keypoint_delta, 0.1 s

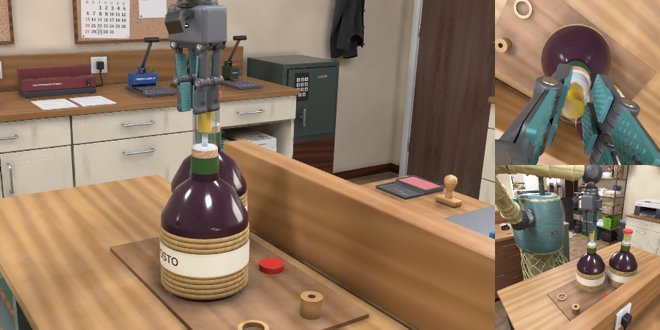R -75 178 989, 1 100 0, -77 1 64, 22. Camera 516, 1 28 96, 100 -2 0

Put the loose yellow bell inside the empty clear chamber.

R500500500508501492490501507
